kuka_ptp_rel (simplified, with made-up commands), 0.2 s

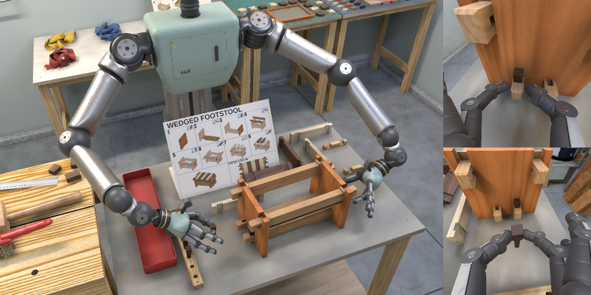R joints 42 46 -51 82 -55 22 112, 578 -124 970, 14 86 -49, 99 -10 11, 11, tips 0 -15 144, 23 78 145, 0 14 146, -23 78 145. L joints 61 51 -103 41 -17 79 122, 578 379 923, 17 -91 -38, -99 -15 -8, 23, tips 0 21 145, 23 -102 129, 0 -20 146, -23 -102 129. Torso joints 845. Base. Camera 1364 -325 1995, -72 23 -65, 33 94 -3

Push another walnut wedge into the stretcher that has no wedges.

R: PTP_REL {A1 -4.57, A2 -1.50, A3 1.31, A4 6.75, A5 4.04, A6 -4.33, A7 1.48}
R: GRIP(0.0)
R: SET_thumb({thumb_x 0.0, thumb_y 2.0, thumb_z -2.0})
R: SET_middle({middle_x 0.0, middle_y -4.0, middle_z -3.0})
R: SET_ring({ring_x 0.0, ring_y -1.8, ring_z 0.2})
L: PTP_REL {A1 0.01, A2 0.06, A3 0.01, A4 0.10, A5 -0.01, A6 -0.05, A7 -0.01}
L: GRIP(22.5)
